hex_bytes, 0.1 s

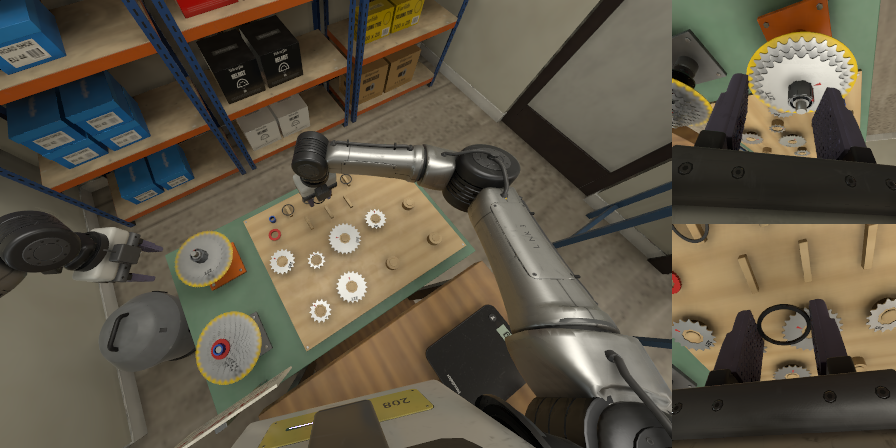R -51 556 300, 0 100 1, 88 -1 48, 41. L -415 490 97, 17 98 0, -2 0 100, 55. Base. Camera 691, 0 93 36, 100 0 0

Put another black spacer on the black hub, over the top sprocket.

800732755800800800AC88008008008008008006B4800800800
